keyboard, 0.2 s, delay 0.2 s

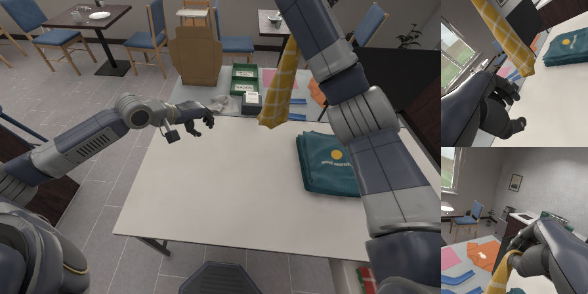R 233 151 586, 26 79 56, 80 -50 33, 0, tips 16 45 122, 22 57 125, 4 54 124, -13 51 121, -28 53 109. L -55 447 423, 25 95 19, -75 31 -59, 30, tips 15 -24 124, 22 -69 125, 4 -69 125, -12 -70 121, -28 -72 110. Base. Head 5 52. Camera 1584, 0 79 61, 100 0 0

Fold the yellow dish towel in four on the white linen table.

-
